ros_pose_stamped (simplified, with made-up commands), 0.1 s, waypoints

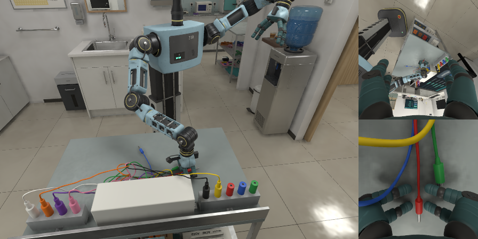R 508 -290 -8, 0 0 -100, -94 33 0, 19, tips 19 -18 109, 19 18 109, -19 18 109, -19 -18 109. L 451 228 506, -1 -41 -91, 100 -3 0, 112, tips 19 66 131, 19 -66 131, -19 -66 131, -19 66 131. Base. Camera 991 -684 734, -66 49 -57, 60 80 -1
right_pose: {position: {x: 0.5079, y: -0.2899, z: -0.0076}, orientation: {x: 0.578, y: -0.816, z: 0.000, w: 0.000}}
right_gripper: {position: 0.0191}
right_thumb: {thumb_x: 0.0185, thumb_y: -0.0175, thumb_z: 0.1088}
right_index: {index_x: 0.0186, index_y: 0.0178, index_z: 0.1088}
right_middle: {middle_x: -0.0186, middle_y: 0.0177, middle_z: 0.1088}
right_ring: {ring_x: -0.0186, ring_y: -0.0179, ring_z: 0.1088}
left_pose: {position: {x: 0.4515, y: 0.2277, z: 0.5062}, orientation: {x: 0.702, y: 0.682, z: -0.149, w: 0.145}}
left_gripper: {position: 0.1117}
left_thumb: {thumb_x: 0.0186, thumb_y: 0.0661, thumb_z: 0.1310}
left_index: {index_x: 0.0186, index_y: -0.0661, index_z: 0.1310}
left_middle: {middle_x: -0.0186, middle_y: -0.0661, middle_z: 0.1310}
left_ring: {ring_x: -0.0186, ring_y: 0.0661, ring_z: 0.1310}
base: {forward: 0.0000, left: 0.0000, turn_left: 0.000}

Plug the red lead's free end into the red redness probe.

right_pose: {position: {x: 0.5075, y: -0.2896, z: -0.0103}, orientation: {x: 0.580, y: -0.814, z: 0.000, w: -0.001}}
right_gripper: {position: 0.0194}
right_thumb: {thumb_x: 0.0185, thumb_y: -0.0181, thumb_z: 0.1085}
right_index: {index_x: 0.0186, index_y: 0.0182, index_z: 0.1091}
right_middle: {middle_x: -0.0186, middle_y: 0.0180, middle_z: 0.1093}
right_ring: {ring_x: -0.0186, ring_y: -0.0179, ring_z: 0.1093}
left_pose: {position: {x: 0.4519, y: 0.2280, z: 0.5060}, orientation: {x: 0.703, y: 0.681, z: -0.149, w: 0.144}}
